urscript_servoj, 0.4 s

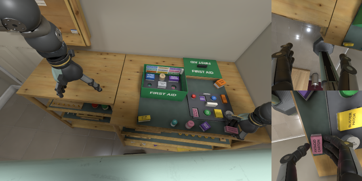R joints 95 100 -123 112 -64 -12 117, 283 -536 890, -1 -1 -100, 95 -30 0, 38, tips 0 -29 145, 23 27 147, 0 27 146, -23 27 146. L joints 132 45 -120 131 -72 22 -98, 408 209 1142, 0 0 -100, 0 -100 0, 126, tips 0 76 145, 23 -74 147, 0 -74 147, -23 -74 147. Torso joints 835. Base. Camera 124 -5 1549, 55 -2 -83, -5 -100 0
servoj([1.6522, 1.7463, -2.1506, 1.9522, -1.1118, -0.2025, 2.0403]) # right
rq_move(179) # right
set_thumb([0.000, -0.029, 0.145]) # right
set_index([0.023, 0.027, 0.147]) # right
set_middle([0.000, 0.027, 0.146]) # right
set_ring([-0.023, 0.027, 0.146]) # right
servoj([2.3037, 0.7836, -2.0973, 2.2870, -1.2562, 0.3906, -1.7108]) # left
rq_move(0) # left
set_thumb([0.000, 0.076, 0.145]) # left
set_index([0.023, -0.074, 0.147]) # left
set_middle([0.000, -0.074, 0.147]) # left
set_ring([-0.023, -0.074, 0.147]) # left
set_torso([0.835])
set_base([0.000, 0.000, 0.0000])

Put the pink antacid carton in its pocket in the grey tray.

servoj([1.6519, 1.7429, -2.1507, 1.9506, -1.1113, -0.2018, 2.0421]) # right
rq_move(187) # right
set_thumb([0.000, -0.026, 0.145]) # right
set_index([0.023, 0.022, 0.146]) # right
set_middle([0.000, 0.024, 0.146]) # right
set_ring([-0.023, 0.024, 0.146]) # right
set_base([0.000, 0.000, 0.0001])
